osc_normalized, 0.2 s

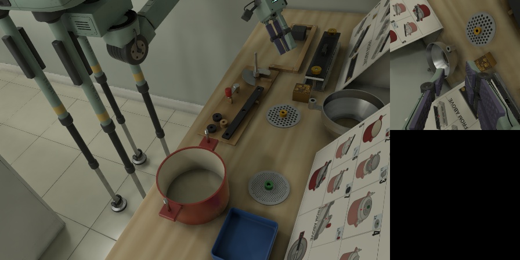R 772 40 203, 55 -39 -74, -51 55 -66, 35. Base. Camera 921 -778 728, -38 59 -71, 91 39 -16

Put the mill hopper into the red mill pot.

[-0.002, 0.000, -0.001, 0.000, 0.000, 0.000, 0.42, 0.182, -0.199, 0.059]
